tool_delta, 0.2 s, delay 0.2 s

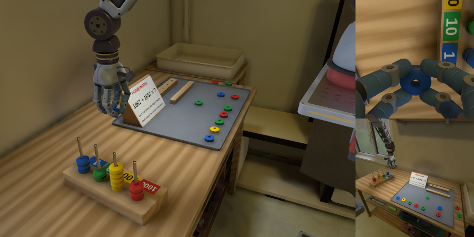R -187 397 758, 1 100 0, -54 1 -84, 8, tips 19 -11 146, 18 14 146, -18 13 145, -18 -11 146. Base. Camera 587, 0 49 87, 100 -1 0

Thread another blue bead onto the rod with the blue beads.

R476596486500500500492t499508497i501486494m501488495r501515493
